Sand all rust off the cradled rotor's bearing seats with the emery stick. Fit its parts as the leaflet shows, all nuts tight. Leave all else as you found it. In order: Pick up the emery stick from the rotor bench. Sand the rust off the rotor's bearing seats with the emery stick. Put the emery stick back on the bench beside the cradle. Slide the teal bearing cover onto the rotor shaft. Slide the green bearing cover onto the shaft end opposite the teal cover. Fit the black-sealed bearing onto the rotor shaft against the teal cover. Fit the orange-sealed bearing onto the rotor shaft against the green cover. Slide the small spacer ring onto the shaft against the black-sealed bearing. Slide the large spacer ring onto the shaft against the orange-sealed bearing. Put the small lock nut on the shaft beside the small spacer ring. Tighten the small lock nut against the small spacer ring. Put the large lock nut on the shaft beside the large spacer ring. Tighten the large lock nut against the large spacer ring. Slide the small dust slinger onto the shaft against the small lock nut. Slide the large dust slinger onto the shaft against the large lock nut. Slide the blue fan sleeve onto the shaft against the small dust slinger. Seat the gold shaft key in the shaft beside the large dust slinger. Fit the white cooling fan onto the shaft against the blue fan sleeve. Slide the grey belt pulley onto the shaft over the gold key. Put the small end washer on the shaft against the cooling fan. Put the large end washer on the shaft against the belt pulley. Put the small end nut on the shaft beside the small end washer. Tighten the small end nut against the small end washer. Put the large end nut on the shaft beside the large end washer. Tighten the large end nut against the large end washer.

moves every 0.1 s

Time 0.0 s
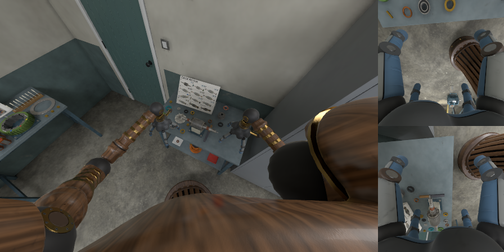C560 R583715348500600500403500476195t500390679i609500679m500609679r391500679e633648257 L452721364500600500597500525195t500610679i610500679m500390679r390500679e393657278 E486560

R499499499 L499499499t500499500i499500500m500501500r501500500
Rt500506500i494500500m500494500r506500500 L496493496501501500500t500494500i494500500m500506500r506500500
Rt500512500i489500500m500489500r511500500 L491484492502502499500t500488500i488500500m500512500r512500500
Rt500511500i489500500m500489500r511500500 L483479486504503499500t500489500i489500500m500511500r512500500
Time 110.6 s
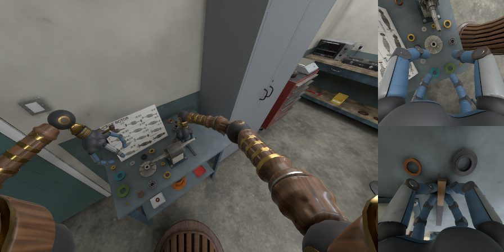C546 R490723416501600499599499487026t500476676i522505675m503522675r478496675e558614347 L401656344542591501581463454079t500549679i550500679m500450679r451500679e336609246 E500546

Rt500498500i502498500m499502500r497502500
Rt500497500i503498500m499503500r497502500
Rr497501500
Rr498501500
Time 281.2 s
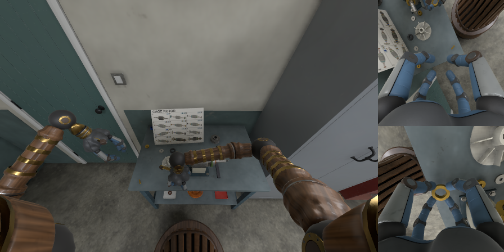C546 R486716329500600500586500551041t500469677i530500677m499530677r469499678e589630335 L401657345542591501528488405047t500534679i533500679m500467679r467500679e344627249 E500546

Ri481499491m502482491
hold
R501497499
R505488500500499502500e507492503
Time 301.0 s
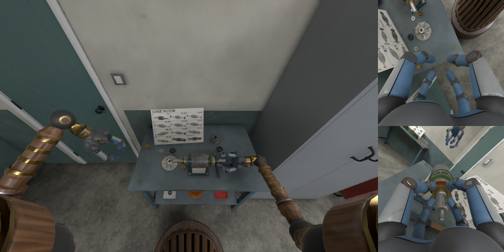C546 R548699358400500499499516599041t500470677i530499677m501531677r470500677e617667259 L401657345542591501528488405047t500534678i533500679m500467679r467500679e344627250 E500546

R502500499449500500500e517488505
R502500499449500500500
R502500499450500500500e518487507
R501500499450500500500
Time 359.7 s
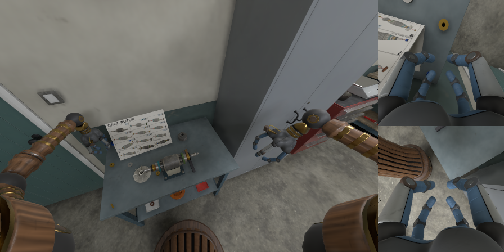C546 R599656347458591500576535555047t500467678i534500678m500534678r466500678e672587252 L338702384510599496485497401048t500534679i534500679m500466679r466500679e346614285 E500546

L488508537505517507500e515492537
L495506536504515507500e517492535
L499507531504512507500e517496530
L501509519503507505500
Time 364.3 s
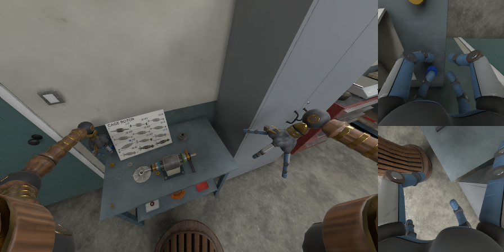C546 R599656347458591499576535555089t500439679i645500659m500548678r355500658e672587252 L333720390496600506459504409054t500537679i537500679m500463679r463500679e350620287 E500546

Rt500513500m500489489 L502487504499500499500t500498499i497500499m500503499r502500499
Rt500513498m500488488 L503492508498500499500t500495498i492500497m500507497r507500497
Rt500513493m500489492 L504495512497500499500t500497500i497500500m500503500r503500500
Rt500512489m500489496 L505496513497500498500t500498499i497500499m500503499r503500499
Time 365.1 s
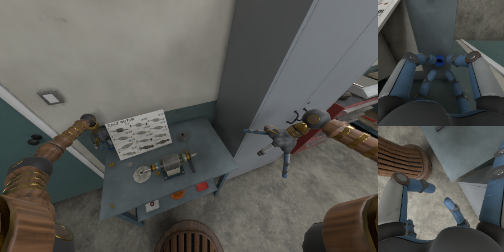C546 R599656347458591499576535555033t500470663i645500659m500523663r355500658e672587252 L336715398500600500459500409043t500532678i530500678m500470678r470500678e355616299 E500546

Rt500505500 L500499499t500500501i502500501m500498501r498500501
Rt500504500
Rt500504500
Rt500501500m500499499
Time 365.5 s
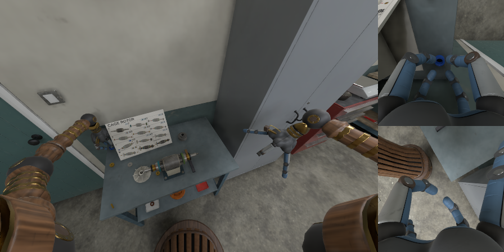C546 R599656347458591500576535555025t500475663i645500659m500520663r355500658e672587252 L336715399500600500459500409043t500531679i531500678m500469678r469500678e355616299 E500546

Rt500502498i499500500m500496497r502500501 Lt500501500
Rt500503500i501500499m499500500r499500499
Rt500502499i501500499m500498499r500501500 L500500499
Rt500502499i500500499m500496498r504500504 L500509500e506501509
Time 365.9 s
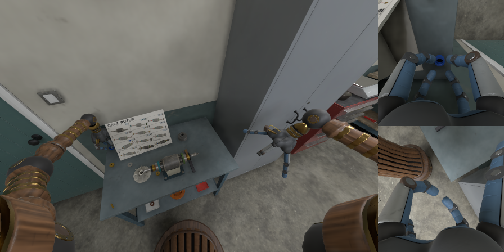C546 R599656347458591499576535555020t500479662i643500661m500519662r354500658e672587252 L336715399500600500459500409045t500532679i532500679m500468679r468500679e356616299 E500546

Rt500499501i503500497m500501501r499500500 L500521500e511505513
Rt500501500i503500497m500499499r501500500 L500521500
Rt500501501m500503502r498500498 L500511500
Ri505500496r497500497 L500503499
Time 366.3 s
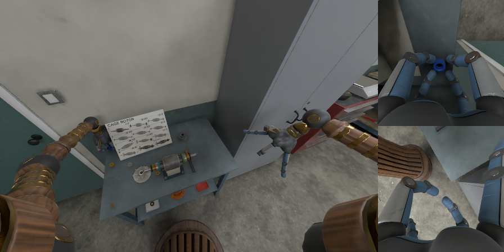C546 R599656347458591499576535555018t500480662i640500662m500517661r358500661e672587251 L336723399500600500459500409045t500533679i532500679m500468679r468500679e359618302 E500546

Rr495500496
L500499498
Ri504500496 Lt500498500i499500500m500501500r501500500
Rr499500499 Lt500493500i493500500m500507500r507500500
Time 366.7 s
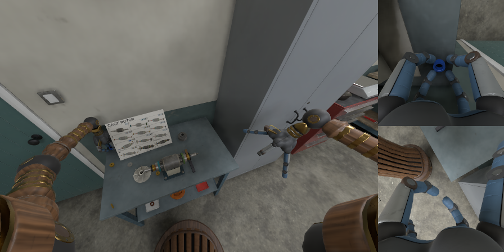C546 R599656347458591500576535555019t500480662i644500660m500519663r354500658e672587252 L336723399500600500459500409044t500532679i532500679m500468679r468500679e359619303 E500546

Lt500488500i488500500m500511500r511500500
Ri504500496 Lt500489500i488500500m500512500r512500500
Lt500496499i495500498m500505498r505500498
Lt500493495i489500493m500511493r510500494
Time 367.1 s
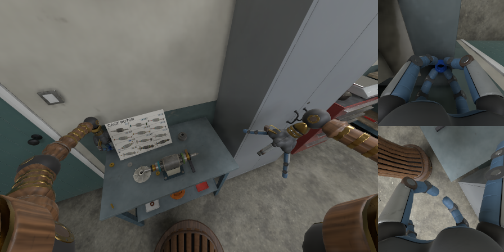C546 R599656347458591499576535555019t500480662i643500661m500519663r354500657e672587252 L336723399500600500459500409027t500523680i524500680m500476680r476500680e359618302 E500546

Lt500487492i481500488m500519488r518500489
L501498499t500485491i479500488m500521488r520500488
L501495499m500521488r520500488
L500492499
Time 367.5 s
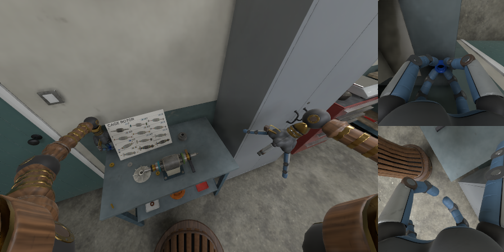C546 R599656347458591499576535555019t500480662i643500661m500519663r354500657e672587252 L336722399500600500459500409025t500522678i522500678m500477678r478500677e358618302 E500546

L500489499r520500489
L500486498
L500484499
L500489499
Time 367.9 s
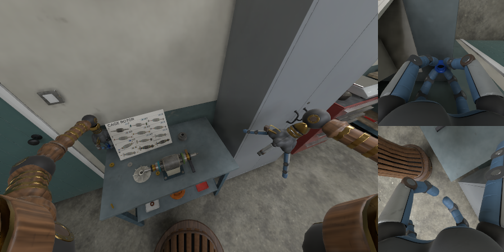C546 R599656347458591499576535555019t500480662i643500661m500519663r354500657e672587252 L336717399499600500459500409025t500522678i522500678m500477678r478500677e356616300 E500546

L500495499
hold
hold
L496489497
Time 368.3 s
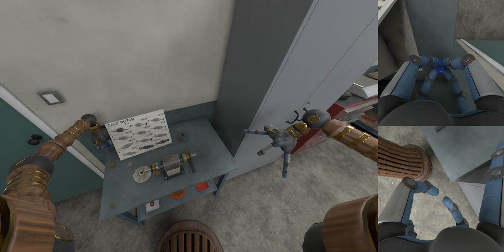C546 R599656347458591499576535555019t500480662i643500661m500519663r354500657e672587252 L336716399500600500459500409025t500522678i522500678m500477678r478500677e356616300 E500546

L492480495500500499500
L496478490500500497500
L505481484501500494500
L512483472502500489500e482502468
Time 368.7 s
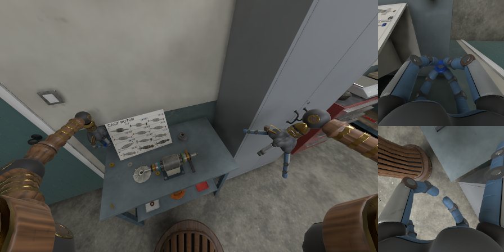C546 R599656347458591499576535555019t500480662i643500661m500519663r354500657e672587251 L335709396503600501459501409025t500522678i522500678m500477678r478500677e351614294 E500546

L519486460502500484500e481508457
L522490454502500482500e486516453
L525493455502499480500e493521455
L530495460501499480500
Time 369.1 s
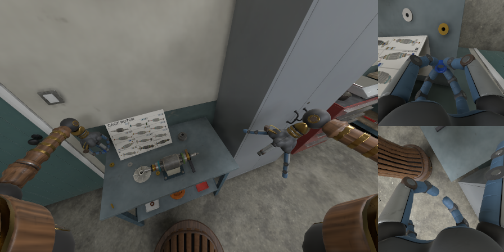C546 R599656347458591500576535555019t500480662i643500661m500519663r354500657e672587252 L345703378528596505462516409025t500522678i522500678m500477678r478500677e344620273 E500546

L536496466500500480500
L542497472499500480500
L545497477498500481500i480501488m501521488r519499489e509521485
L538498484498501485500e508515492
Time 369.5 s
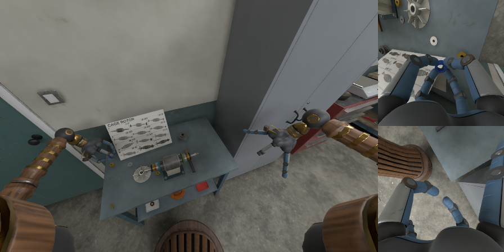C546 R599656347458591499575535555019t500480662i643500661m500519663r354500657e672587252 L361701367550587506468525409025t500522678i522500678m500477678r478500677e347630260 E500546

L526499490498501490500e507511498
L514500496499500494500e504506502
Le502502503
L501499499
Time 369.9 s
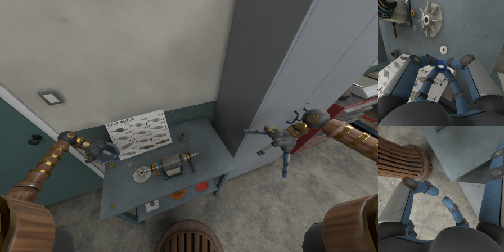C546 R599656347458591499576535555019t500480662i643500661m500519663r354500657e672587252 L371700364560580505471527408025t500522678i522500678m500477678r478499677e348633259 E500546

hold
hold
B500500509
B500500525
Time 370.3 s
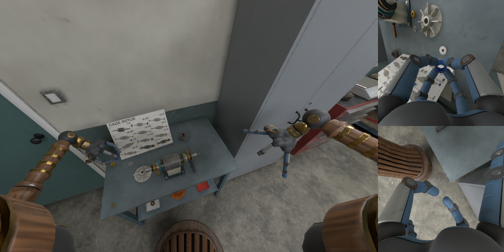C546 R599656347458591500575535555019t500480662i643500661m500519663r354500657e672587250 L371700364560580504470527408025t500522678i522500678m500477678r478499677e349633261 E500546

B500499542
B500499554
B500499562
B500499565
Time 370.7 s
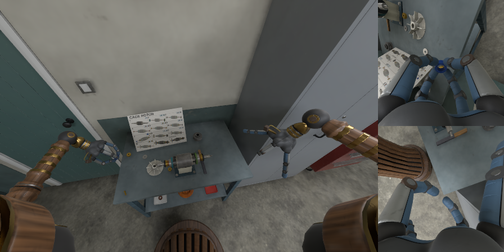C546 R599656347458591499575535555019t500480662i643500661m500519663r354500657e672588248 L371700364560580504470527408025t500522678i522500678m500477678r478499677e349633263 E500546

B500499563
B500499555
B500499543
L501499499 B500499527
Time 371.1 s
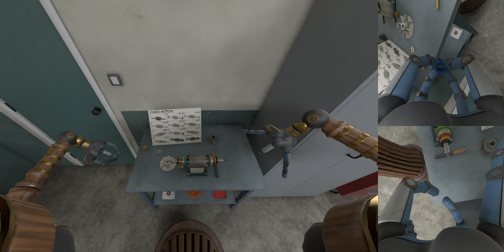C546 R599656347458591499576535555019t500480662i643500661m500519663r354500657e672587251 L371701364561579505471528408025t500522678i522500678m500477678r478499677e349633260 E500546

hold
hold
L501499499
hold
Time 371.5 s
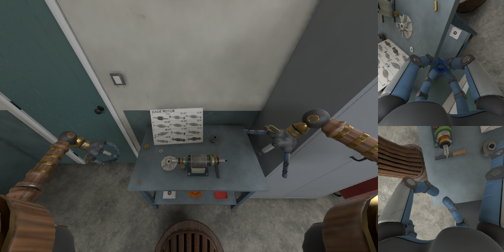C546 R599656347458591499576535555019t500480662i643500661m500519663r354500657e671587252 L371700364560580504471527408025t500522678i522500678m500477678r478499677e348633259 E500546

hold
L511498498500500496500
L525497496500501492500
L537496494499501489500
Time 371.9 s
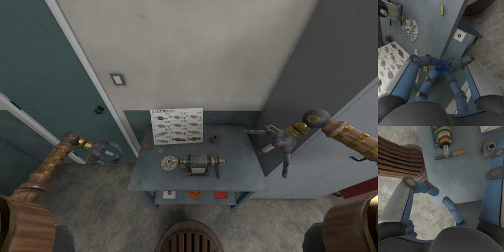C546 R599656347458591499576535555019t500480662i643500661m500519663r354500657e672587252 L378700363566575504472529409025t500522678i522500678m500477678r478499677e351636258 E500546

L545495494499501486500e513518498
L549496493499500484500e516520498
L549497493499500484500i480501489m501521488r519501489e519523497
L550498493499500484500e522525498
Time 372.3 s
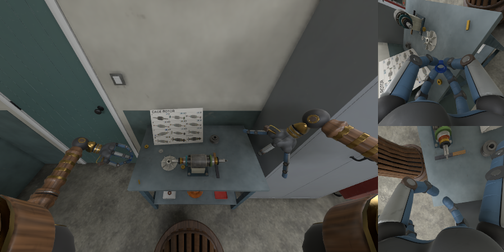C546 R599656347458591499576535555019t500480662i643500661m500519663r354500657e672587252 L397698361580560503478533408025t500522678i522500678m500477678r478500677e357645256 E500546

L550499494499500484500e524526498
L550500494498499484500e526525498
L550501493498499484500e527525497
L550501494499500484500e529524498
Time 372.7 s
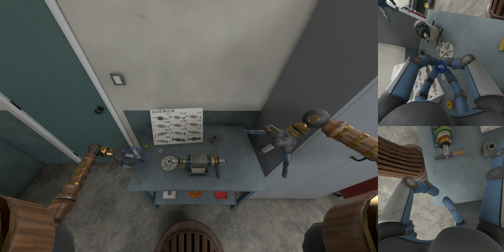C546 R599656347458591499576535555019t500480662i643500661m500519663r354500657e671587252 L420697359591540502487535407025t500522678i522500678m500477678r478500677e368656254 E500546

L550501494499500484500e531524499
L550502494498500484500e532523500
L550503495498500484500e534522501
L550504496497500484500e535521503
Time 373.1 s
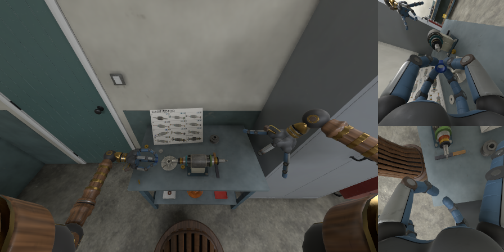C546 R599656347458591499576535555019t500480662i643500661m500519663r354500657e671587252 L445698357599515502497535406025t500522678i522500678m500477678r478500677e382666254 E500546

L548505497497500485500e534518504
L538505497498500489500
L525503498499500494500
L512501498
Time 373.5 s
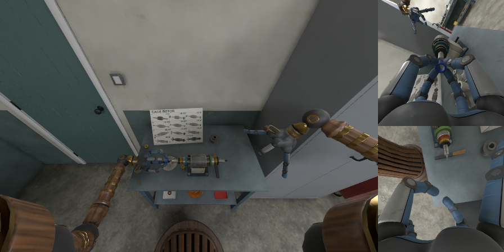C546 R599656347458591499575535555019t500480662i643500661m500519663r354500657e671587252 L459699356600501501501532405025t500522678i522500678m500477678r478500677e394672254 E500546

hold
hold
hold
hold
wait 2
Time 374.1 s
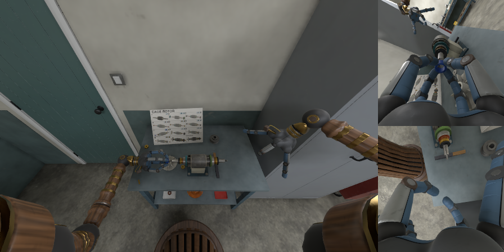C546 R599656347458591499575535555019t500480662i643500661m500519663r354500657e671587252 L460699356600501501501532405025t500522678i522500678m500477678r478500677e395673254 E500546

L498500499
L497500498
hold
hold
hold
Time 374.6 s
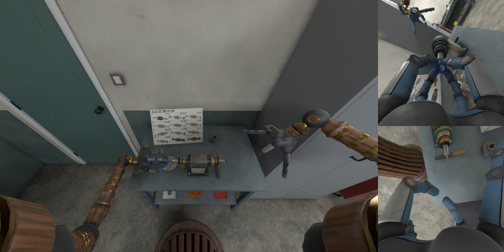C546 R599656347458591499575535555019t500480662i643500661m500519663r354500657e671587252 L460699356600501501501532405025t500522678i522500678m500477678r478500677e394673254 E500546

L510499499500500499500
L520499499
L518499499
L509499499
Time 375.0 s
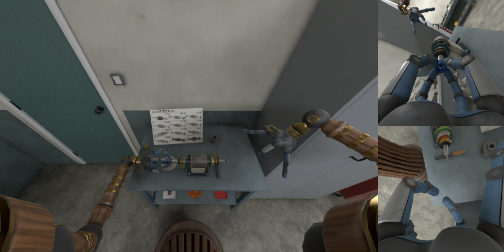C546 R599656347458591499575535555019t500480662i643500661m500519663r354500657e671587252 L466699356600500501501532405025t500522678i522500678m500477678r478500677e398674254 E500546

L504500499e498499502
L503500499
hold
hold
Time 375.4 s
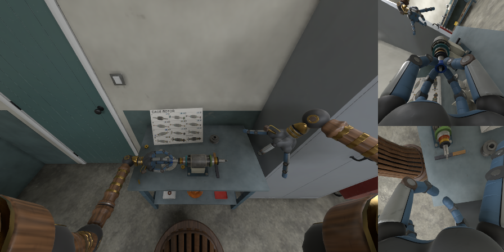C546 R599656347458591499575535555019t500480662i643500661m500519663r354500657e671587252 L467699356600500501501532405025t500522678i522500678m500477678r478500677e398674254 E500546

hold
L505499499
L511499499
L513499498
L513500498
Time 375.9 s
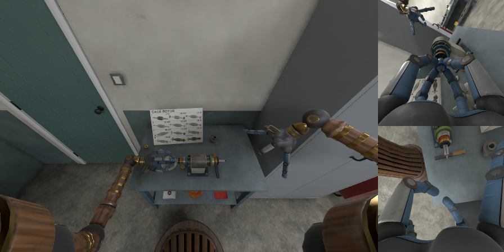C546 R599656347458591499575535555019t500480662i643500661m500519663r354500657e671587252 L471699356600500501501532405025t500522678i522500678m500477678r478500677e400675254 E500546

L513500499
L512499499
L510499498
L507499499
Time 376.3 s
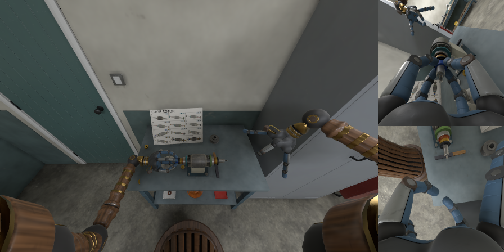C546 R599656347458591499575535555019t500480662i643500661m500519663r354500657e671587252 L477699356600500501501532405025t500522678i522500678m500477678r478500677e402676254 E500546

L503499499
hold
hold
hold
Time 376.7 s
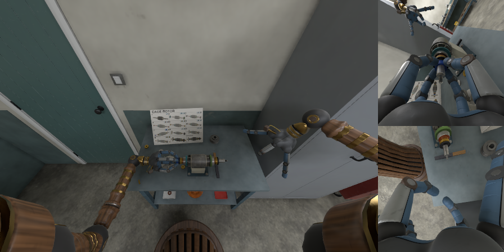C546 R599656347458591499575535555019t500480662i643500661m500519663r354500657e671587252 L477699357600500501501532405025t500522678i522500678m501477677r478500677e403676254 E500546

R487503499500500499500 Lt500492496i490500495m501511495r510500495
R473508500501499498500 Lt500500501i499500500m500501500r501500500
R460512502502499497500 L500500499t500501500i501500500m500499500r499500500
R452515502502499496500e494504535 L499500499t500502500i501500500m500499500r499500500
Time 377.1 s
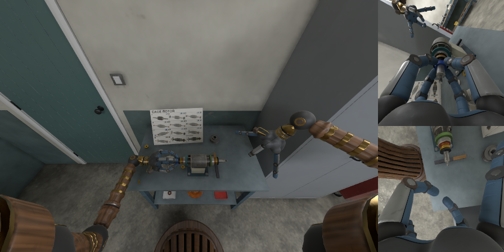C546 R586660348461592500576532556019t500480662i643500661m500519663r354500657e670589258 L477699357600500501501532405028t500524679i524500678m500475678r476500678e403676254 E500546

R447517501501499495500 L496500499t500502499i502500499m500498499r498500499
R447516502502499496500 L491499499t500502499i502500499m500498499r498500499
R447516502502499496500 L483499499t500505500i505500500m500495500r494500500e490496502
R447517502501499496500 L477499498i505500501r495500501e487495502
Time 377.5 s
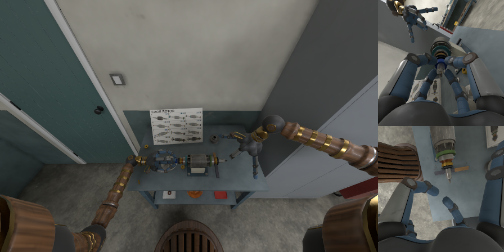C546 R566667349467594501577527558019t500480662i643500661m500519663r354500657e665593277 L473699357600500501501532405034t500527678i526500677m500473677r473500677e400675254 E500546

R447518502500499496500 L473499498t500504501m500496501e487495503
R449517502500499496500 L473499499t500503501i503500501m500497501r497500501e487495503
R460513502500500497500 L471494500499500504500r498500501
R473509501500500498500 L469486500496499508500
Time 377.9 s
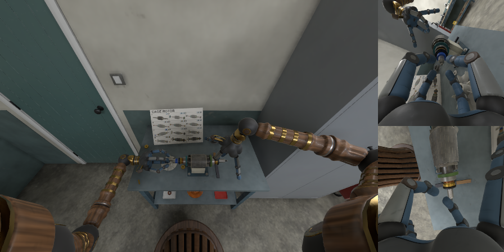C546 R546675350473596500578522558019t500480662i643500661m500519663r354500657e655597298 L462698356600502502501531405042t500531679i531500679m500469678r469500678e395673253 E500546

R487504499 L468479500494498512500
R496501498501500500500 L469475500493498515500
L471472500492497516500e462478497
L473472501492496516500e463476498
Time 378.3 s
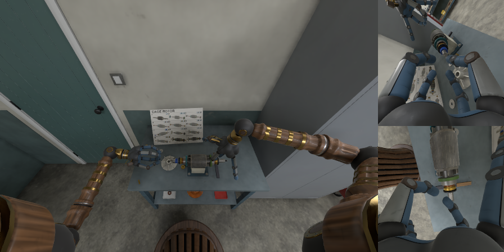C546 R543676350473596500578521559019t500480662i643500661m500519663r354500657e653599301 L447687357596527504499519402043t500531679i531500679m500469679r468500679e381666250 E500546

L473474501493496515500e465475499
L473475499493495515500
L471475497492495516500
L470475495492495516500
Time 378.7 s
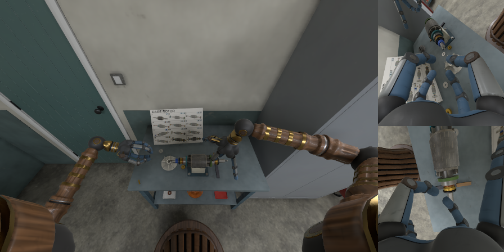C546 R543676350473596500578521559019t500480662i643500661m500519663r354500657e653599301 L434677357586550506503507400043t500531679i531500679m500469679r468500679e366654249 E500546

L470477493493496515500
L469479491493496515500e469466502
L468479491493495516500e469464502
L468479490493494516500e472463502
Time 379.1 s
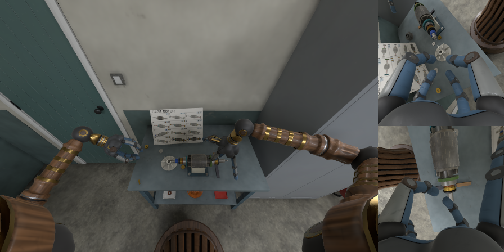C546 R543676350473596500578521559019t500480662i643500661m500519663r354500657e653599301 L420669353571570506510497401043t500531679i531500679m500469679r468500679e352639248 E500546

L469479488492494515500
L469478487492495515500
L470478487493495516500
R501499499 L473479487494494516500
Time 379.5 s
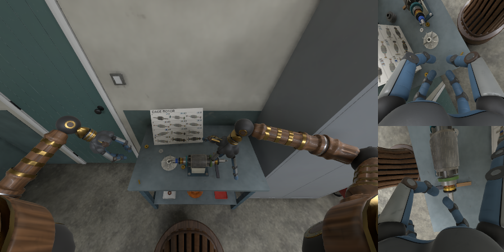C546 R543676350473596500578521559019t500480662i643500661m500519663r354500657e653599301 L406660348552585503521490403043t500531679i531500679m500469679r468500679e342624248 E500546

L478483489495495513500
L484487492496497509500
L493493495
hold
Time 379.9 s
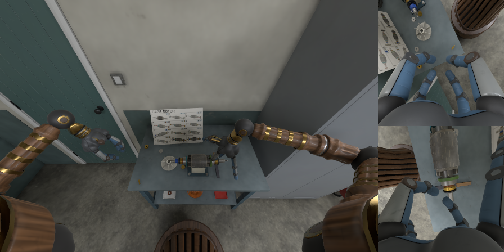C546 R543676350473596500578521559019t500480662i643500661m500519663r354500657e653599301 L399656345543590501526488404043t500531679i531500679m500469679r468500679e337614248 E500546

L501500499500500501500
hold
L501499498500500500500
hold
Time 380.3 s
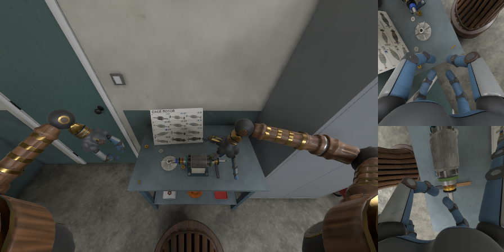C546 R543676350473596500578521559019t500480662i643500661m500519663r354500657e653599301 L399656345542591501526488404043t500531679i531500679m500469679r468500679e337614248 E500546

hold
L501499499
R501500500 L502499499
hold
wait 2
